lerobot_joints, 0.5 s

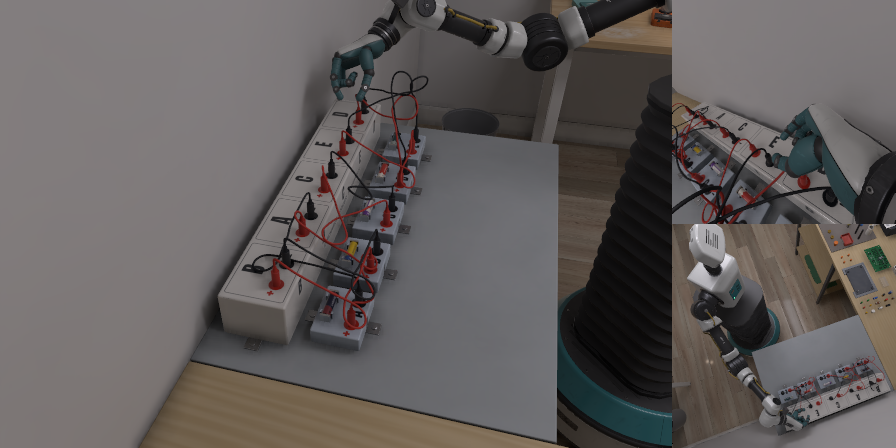R joints 51 28 64 49 -60 28, 712 -389 988, 38 63 -67, 89 -46 8, 13, tips 15 27 124, 15 67 125, 6 43 74, -10 40 66, -21 39 60. Torso joints 314. Base. Camera 1235 640 1576, -33 -70 -63, -90 44 -2
{"j1.pos": 51.3, "j2.pos": 28.5, "j3.pos": 64.3, "j4.pos": 48.8, "j5.pos": -60.4, "j6.pos": 27.6, "grip.pos": 13, "thumb_x.pos": 14.7, "thumb_y.pos": 27.2, "thumb_z.pos": 124.0, "index_x.pos": 14.9, "index_y.pos": 66.7, "index_z.pos": 125.1, "middle_x.pos": 5.8, "middle_y.pos": 43.4, "middle_z.pos": 74.5, "ring_x.pos": -9.7, "ring_y.pos": 40.2, "ring_z.pos": 65.9, "little_x.pos": -21.4, "little_y.pos": 39.4, "little_z.pos": 59.6, "t1.pos": 314.2, "forward.pos": 0.0, "left.pos": 0.0, "turn_left.pos": 0.0}

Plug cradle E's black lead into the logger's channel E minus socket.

{"j1.pos": 53.0, "j2.pos": 31.4, "j3.pos": 73.8, "j4.pos": 43.8, "j5.pos": -74.5, "j6.pos": 37.3, "grip.pos": 56, "thumb_x.pos": 14.6, "thumb_y.pos": -0.5, "thumb_z.pos": 124.1, "index_x.pos": 14.9, "index_y.pos": 93.8, "index_z.pos": 125.2, "middle_x.pos": 5.7, "middle_y.pos": 43.3, "middle_z.pos": 74.5, "ring_x.pos": -9.8, "ring_y.pos": 40.0, "ring_z.pos": 65.2, "little_x.pos": -21.2, "little_y.pos": 39.4, "little_z.pos": 59.7, "t1.pos": 314.2, "forward.pos": 0.0, "left.pos": 0.0, "turn_left.pos": 0.0}
